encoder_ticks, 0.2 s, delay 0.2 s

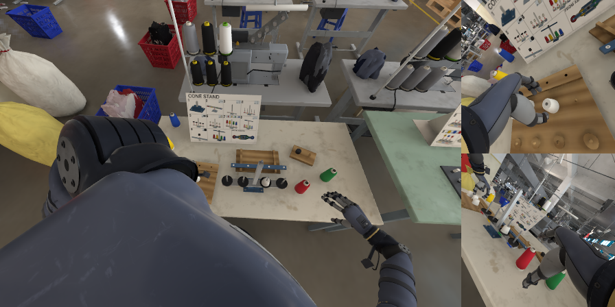R joints 19 19 -14 48 104 -74 -110, 493 -154 167, 12 59 -80, 20 77 60, 96, tips 15 -12 123, 21 106 124, 4 106 125, -13 107 122, -28 104 102. L joints -43 30 -4 102 -24 -46 92, 208 421 87, 0 0 -100, -64 -77 0, 50, tips 15 -14 124, 24 -79 126, 7 -79 125, -10 -40 66, -21 -39 59. Torso joints 935. Base. Head 44 60. Camera 97 46 889, 36 35 -87, 70 -72 0
2263,2269,1885,2599,3233,1201,797,96,15,-12,123,21,106,124,4,106,125,-13,107,122,-28,104,102,1554,2390,2008,3204,1776,1526,3089,50,15,-14,124,24,-79,126,7,-79,125,-10,-40,66,-21,-39,59,935,0,0,2048,2549,2731

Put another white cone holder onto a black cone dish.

2263,2269,1885,2599,3233,1201,797,96,15,-12,123,21,106,124,4,106,125,-13,107,122,-28,104,102,1566,2378,2004,3175,1762,1544,3095,50,15,-15,124,24,-79,126,7,-79,125,-10,-40,66,-21,-39,59,935,0,0,2048,2548,2731
